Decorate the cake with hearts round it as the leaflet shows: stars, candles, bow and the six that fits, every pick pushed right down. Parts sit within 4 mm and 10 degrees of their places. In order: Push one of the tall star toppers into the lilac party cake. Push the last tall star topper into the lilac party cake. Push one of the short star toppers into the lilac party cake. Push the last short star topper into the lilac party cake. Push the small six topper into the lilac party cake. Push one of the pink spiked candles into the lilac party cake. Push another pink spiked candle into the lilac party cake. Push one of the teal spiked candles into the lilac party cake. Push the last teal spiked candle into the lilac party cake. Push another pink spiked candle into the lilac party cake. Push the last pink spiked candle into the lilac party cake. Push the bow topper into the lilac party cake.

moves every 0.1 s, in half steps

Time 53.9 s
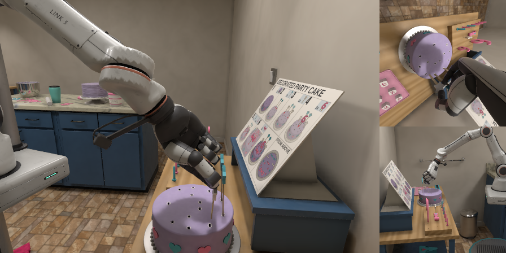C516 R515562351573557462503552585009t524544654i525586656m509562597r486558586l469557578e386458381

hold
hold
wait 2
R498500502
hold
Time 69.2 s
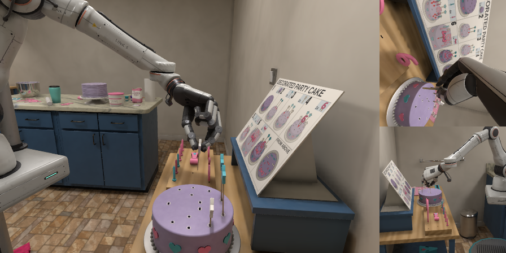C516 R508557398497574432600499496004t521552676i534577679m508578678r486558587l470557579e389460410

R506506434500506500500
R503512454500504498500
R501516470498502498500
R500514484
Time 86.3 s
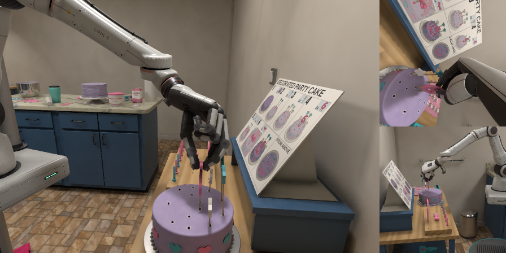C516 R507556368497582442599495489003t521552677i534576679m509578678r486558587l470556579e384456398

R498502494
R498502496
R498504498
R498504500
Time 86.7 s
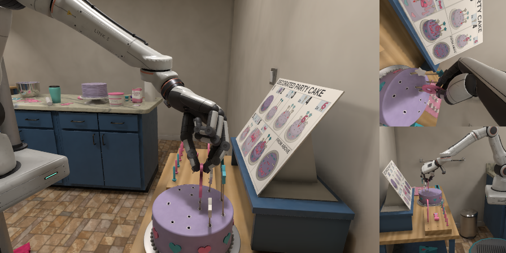C516 R507557368497582442599496489003t521552677i534576679m509578678r486558587l470556579e384456398

R496502502
R496500502
R496500500
hold
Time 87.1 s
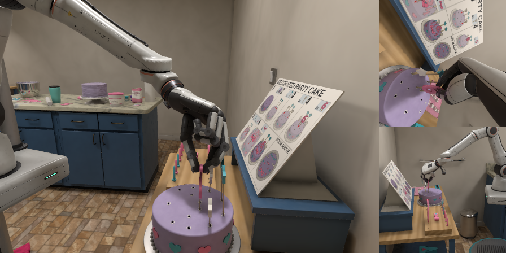C516 R507558368497582442599495489003t521552677i534576679m509578678r486558587l470556579e385456398

hold
hold
R496502498500500490500
R494508498500500482500
R490512500497500476500
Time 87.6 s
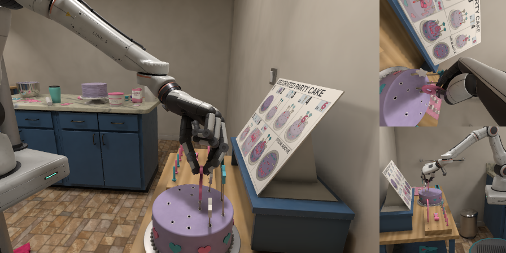C516 R507559368502581442599489489003t521552677i534576679m509578678r486558587l470556579e383455398

R492514500497500474500
R492516500499500476500
R494516500499500480500
R494512500498500486500
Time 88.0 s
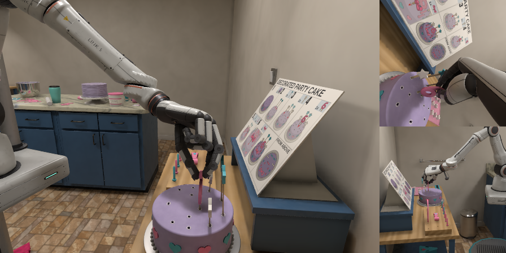C516 R507562368517579441595472489004t521552677i534576679m509579679r486558587l470556579e382455399

R496508500500500492500t501503499i500499499m500497498
R498506498500500496500t500501500i500499500m500499499
Rt500499500i500501500m499500500
R498500498i500501500m500501500
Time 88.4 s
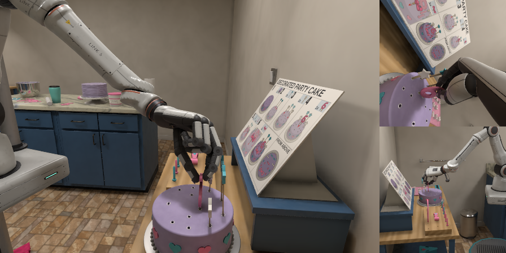C516 R507564368520578440594468489005t520551677i534576679m509580679r486558587l470556579e383455399

Rt501498500i500503500m500502500
Rt501498500i500503500m500502500
Rt501495500i500507500m500505500r500500501l500500501
Ri500508500m500504499r500500503l500500502
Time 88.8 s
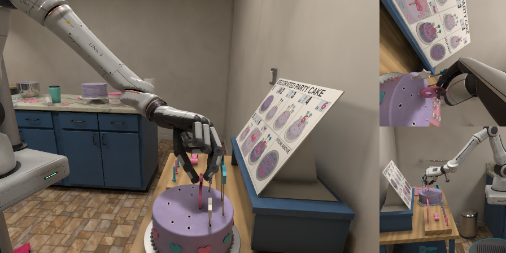C516 R507564368520578440594468489012t521548677i534580678m509583679r486558588l469556579e383455399

Rt500499500i500506500l501499503
R496496500r500500503l501499503
R496494500r500500503
R496494500i499500500r500500503l500500502
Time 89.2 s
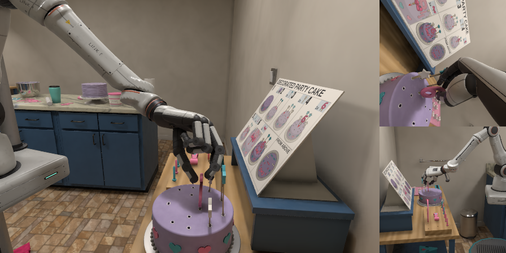C516 R507563368520578440594468489017t521547677i534586678m509586678r486558592l470555583e383455399

R496492500m500499500l500500502
R496486504i500499500
R494476506
R490462510
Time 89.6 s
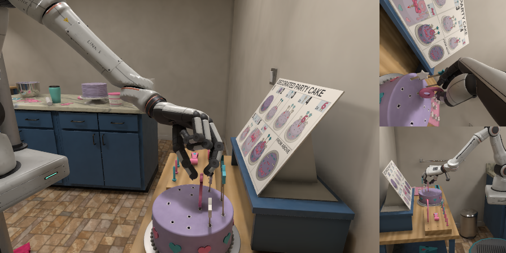C516 R506561369520578440594468489017t521547677i534585678m509585678r486558594l469555585e381454399

R490454516
R491452522
R493456522
R497462520
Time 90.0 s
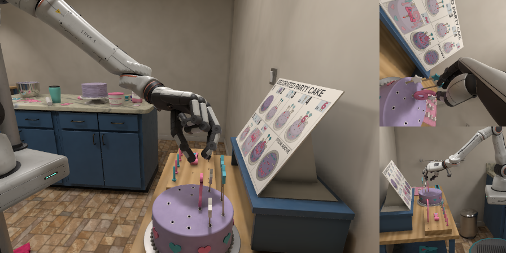C516 R505551374520578440594468489016t521547677i534585678m509585678r486558594l469555585e374452399

R498476512
R498490506
hold
hold
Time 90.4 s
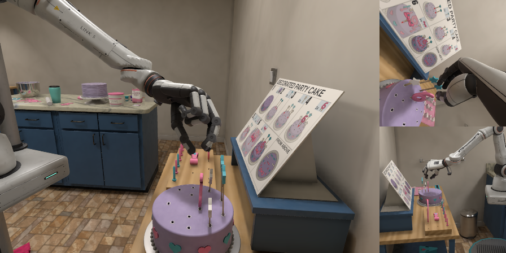C516 R505548376520578440594468489016t521547677i534585678m509585678r486558594l469555585e373452400

hold
Rt500497500i500506501m500499498
Rt499482503i498523504m499486486
Rt500461503i495543503m498474460
Rt501453500i491546498m499481449
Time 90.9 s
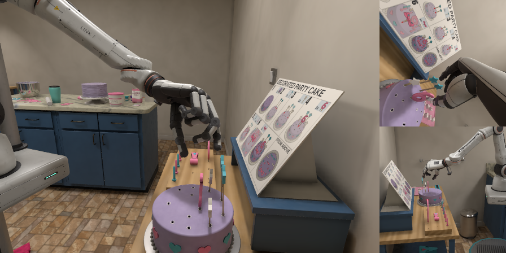C516 R505548376520578440594468489052t521518681i530621683m507562647r486558594l469555585e373452400

Rt501458495i493537494m501495451
Rt500475495i493520495m502500472
hold
Rm500501495
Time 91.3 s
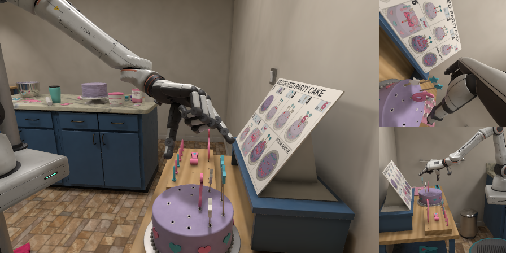C516 R505548376520578440594468489097t521485675i522646677m509561608r486558594l469555585e373452400

hold
Rt500501501i499497501m500501498
R494500508500496500500t500507501i500492501
R493500520500494502500t500511501i500488501
R489502528502494504500t500513501i500491500
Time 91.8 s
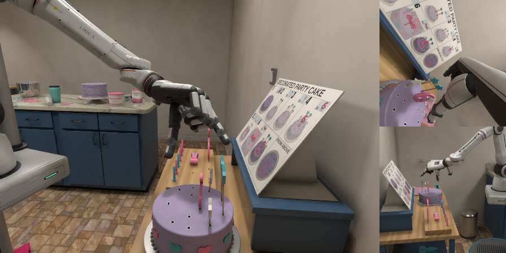C516 R504548378521578441595469492087t521490676i521636680m509562606r486558594l469555585e372452400

R489504530502492504500i500495498
R491504530500492502500i500493499
R491504530502492502500i500490500
R491504530502492504500t500502498i500488500
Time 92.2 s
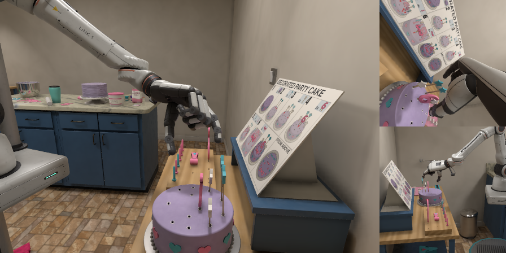C516 R503550385522579443596471497072t521500677i521625678m509562606r486558594l469555585e371451400

R489504528502492504500t500508499i500489500
R489506530502492504500t500510500i500489495
R489506528502492504500t500512500i500488487
R491508528500492502500t500512500i502488479
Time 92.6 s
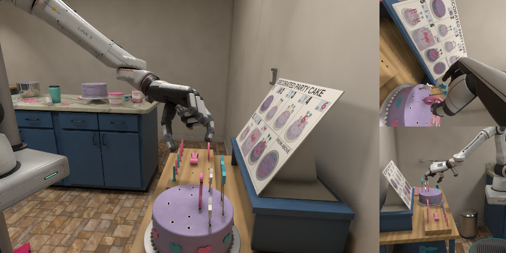C516 R501551392523580445596474503052t521511677i522608672m509562606r486558594l469555585e369451401

R491508530500492502500t500510498i502490485
R489508528502494504500t500509493i502490493
R489508526502494504500t501510485i501490499
R489508528502492504500t502510481i501494500
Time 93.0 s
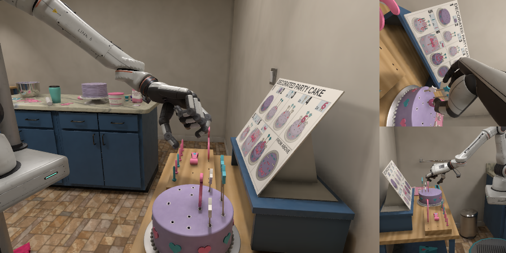C516 R499553399524581446597476508030t522526669i524594657m509562606r486558594l469555585e369451402

R491508528500492504500t502511486i501495500
R489510528500492502500t501510493i500495500
R489512528502492502500t501508498
R489512526502492504500t500505499
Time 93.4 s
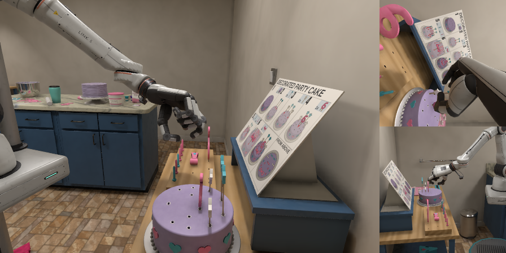C516 R497556406526581448597478514014t524539655i525588657m509562605r486558594l469555585e368451403

R491512526500492504500t500504500
R489512526500492504500
R489514526502494504500t500503500
R489514524502494502500t500500499i500498499
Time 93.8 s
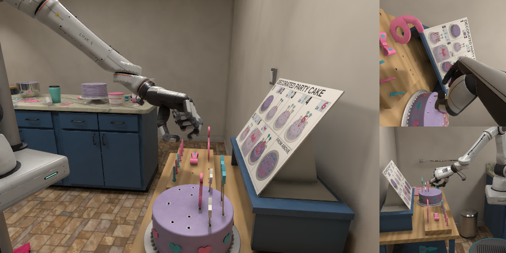C516 R496559412526582450596481519010t524543655i525588657m509561605r486558594l469555585e369451404

R489514524500492502500t501502499i501496498m500500498r500500498l501501498
R489514526500492504500t500499500i500500499m500501500r500499500l501500500
R489516524502492504500t500502500i500499499m500501500r500499500l501500500
R489516524502492502500t500502501i500502501m500500501r500500501l500500501
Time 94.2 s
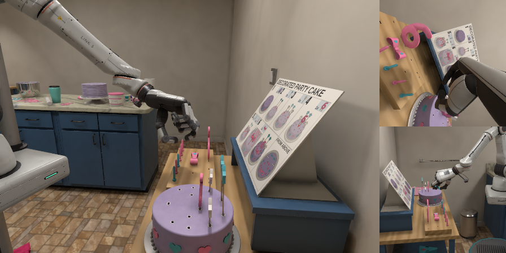C516 R494563418527583451595483525009t524544654i525587656m509562605r486557593l470555584e370451405

R489516524500494502500m500500501
R489518524500494504500
R489518522500492504500
R489518522500492502500
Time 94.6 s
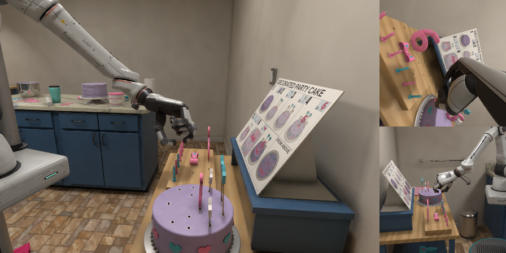C516 R492567424528583452594485530007t525546655i525588657m509562605r486557594l470556585e371452406

R489518522500492502500
R489520522500492504500
R491520520502494504500
R491522520502494502500
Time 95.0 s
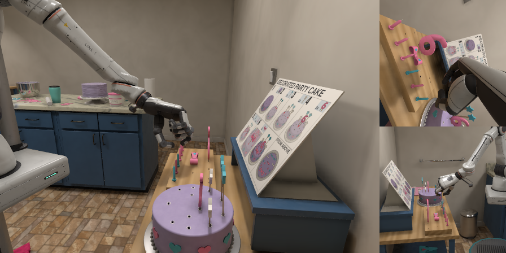C516 R490572429529584454593487535007t525546655i525588657m509562605r486557594l470556585e372452408

R489522520500492502500
R489522520500492504500
R490522518500494504500
R490524516500494502500
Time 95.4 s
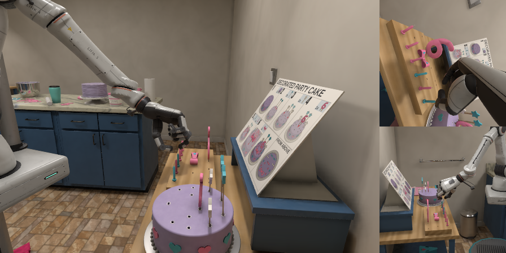C516 R488576434529584455591489539007t525546655i525588657m509562605r486557594l470556585e375453410

R490526516500492502500
R492524512500494502500
R494524508500496502500
R498518502
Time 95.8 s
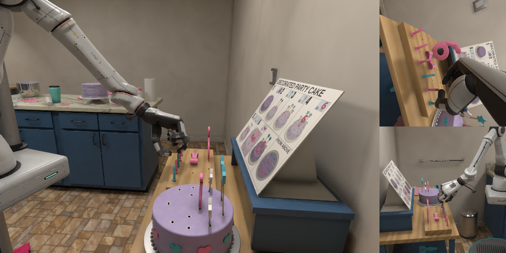C516 R487583437530585456590491544007t525546655i525588657m509562605r486557594l470556585e378455412

R500510498
hold
hold
hold
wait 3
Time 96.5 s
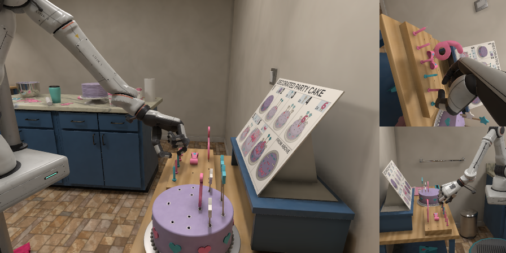C516 R487585437530585456590491544007t525546655i525588657m509562605r486557594l470556585e379455413

R500506496
R502514492500498500500
R504520490
R506520488
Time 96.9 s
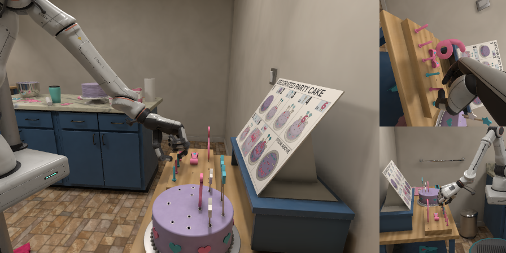C516 R488588436530585456589492544007t525546655i525588657m509562605r486557594l470556585e381456413

R506518488
R504514490t500502500i500497500
R502508492t500505500i500495500
R500506494i500495500
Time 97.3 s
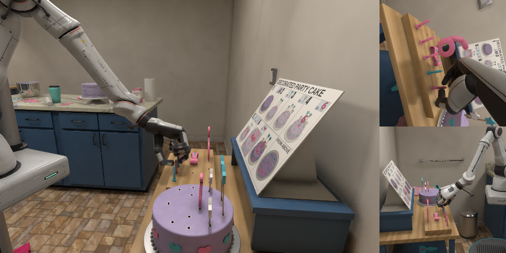C516 R489591434530585456589492544002t525549655i525584657m509562605r486557594l470556585e384458414

Rt500504500i501495500
Rt500503500i501495500
Rt499503500i500495500
Rt500504500i500495500
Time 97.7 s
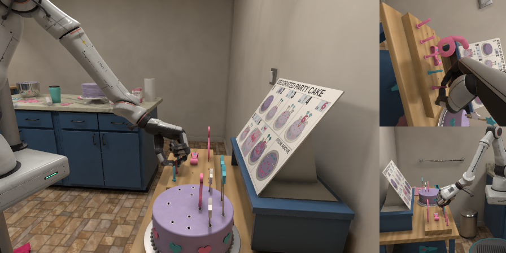C516 R489592434530585456589491544000t524552655i526579657m509562605r486557594l470556585e384458414

Rt500500499i500499499
Ri500499498m500500498r500500498l500500498
R498496498m500500496r500500497l500500497
R498488498t500502499i500497499m500500496r500500496
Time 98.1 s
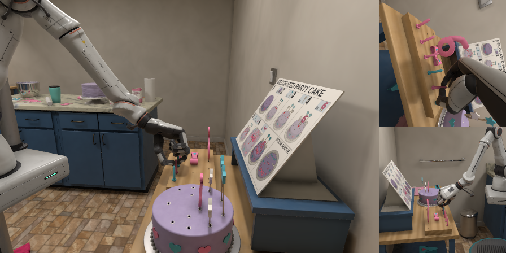C516 R489591434530585456589491544000t524552655i526578656m509562602r486557591l469556582e384458414

R498480500i500498500m500500497l501501498
R498472500
R498466498
R498460498m500500499r500501499l500500499
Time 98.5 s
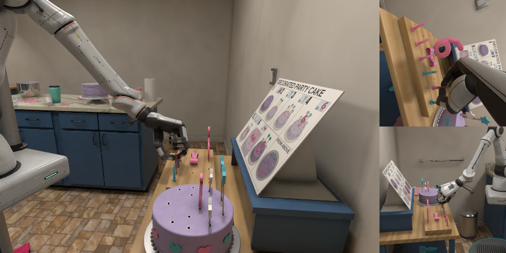C516 R489585434530585456589491545000t524552654i526578657m509562600r486557589l470557581e380456412

R500458494500498502500
R506448482502486504500
R511438464504474506500
R517436444504468506500
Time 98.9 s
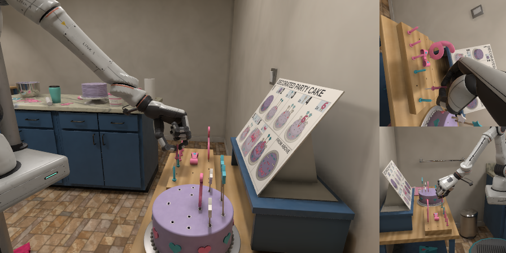C516 R491573429533586462583493556000t524552654i526578657m509562600r486558589l470556580e372452406

R520440431502466506500
R526446421502464504500
R528450415502464502500
R526462407500466500500
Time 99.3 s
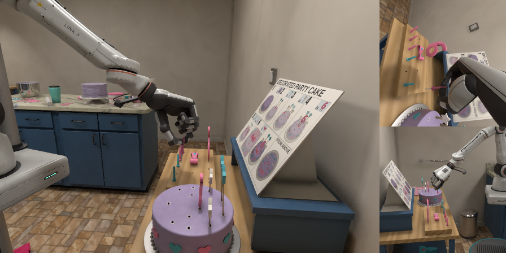C516 R497562413541587473564494577000t524552654i526578657m509562600r486558589l470556580e367450397

R524472405500466498500
R521482399500466498500
R519492395500466498500
R515504404500468496500
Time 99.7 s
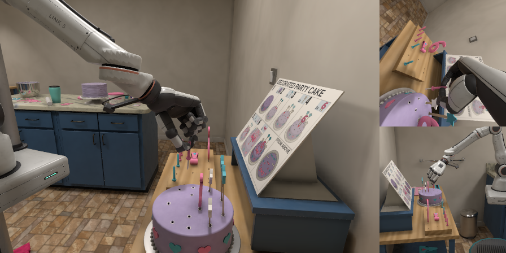C516 R502558395549586483544493590000t524552654i526578657m509562600r486558589l470556580e373452391

R514514410500470496500
R508520432502476498500
R505522452502484500500
R501522470500492500500
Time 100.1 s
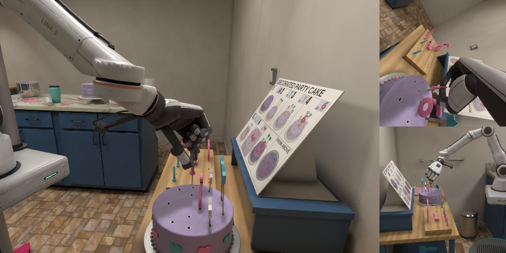C516 R505562379553584494525491596000t524552654i526578657m509562600r486558589l470556580e383456382

R500520482
R498514492498500502500
R498506498
R498502500
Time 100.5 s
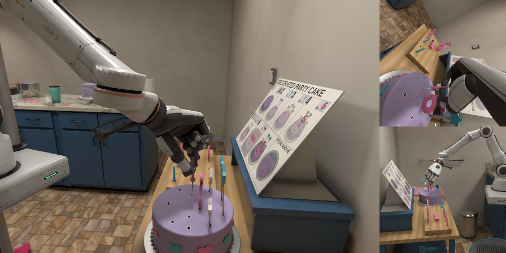C516 R505565378553585494524492597000t524552654i526578657m509562600r486558589l470556580e386458380

R498500500
hold
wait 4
R498498502
hold
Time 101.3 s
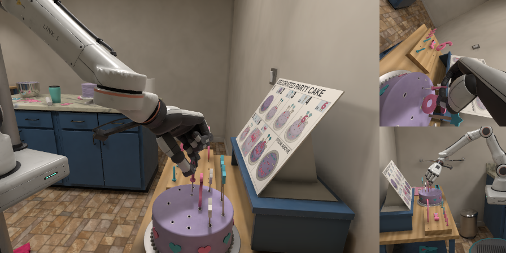C516 R505565378553585494525492597000t524552654i526578657m509562600r486558589l470556580e386458381

hold
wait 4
R494498500502498498500
R490500498
R488506498502500500500
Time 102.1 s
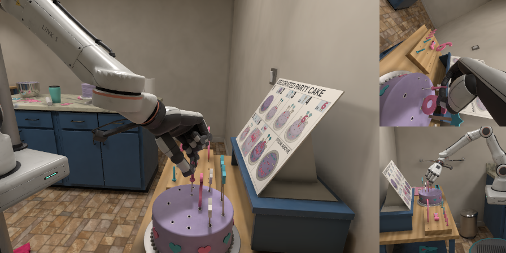C516 R504565378553584495524491597000t524552654i526578657m509562600r486558589l470556580e386458380

R490508498504500500500
R496508500
R500506500
R502504502
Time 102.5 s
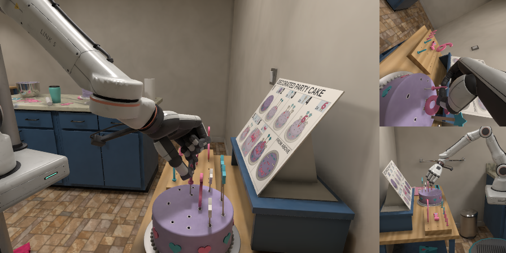C516 R504567378553584496523489597000t524552654i526578657m509562600r486558589l470556580e386458380

R504502504
R504502504
R502504502
R498504500
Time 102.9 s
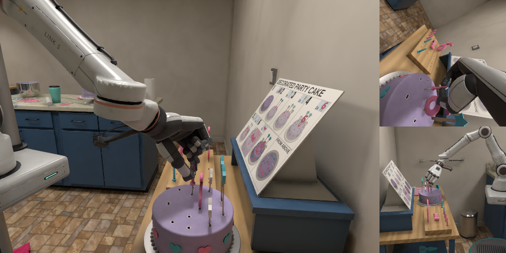C516 R505569378553585496524489597000t524552654i526578657m509562600r486558589l470556580e388459380

R494502498
R494502498
R494502498
hold
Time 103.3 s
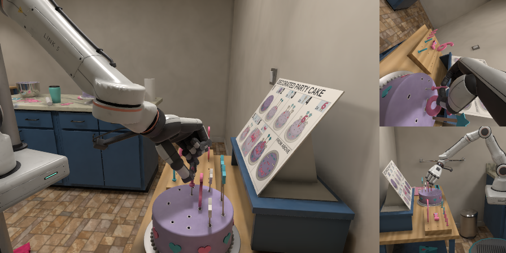C516 R504569378553585496524489597000t524552654i526578657m509562600r486558589l470556580e388459379

hold
hold
R498502500500500498500
R498508500
R496514500502498498500
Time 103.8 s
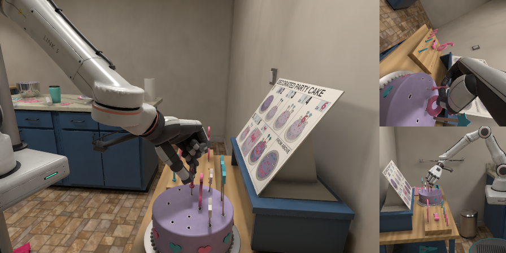C516 R504571378554584496524489597000t524552654i526578657m509562600r486558589l470556580e388459379

R498514500
R498514498
R498512498
R496510500
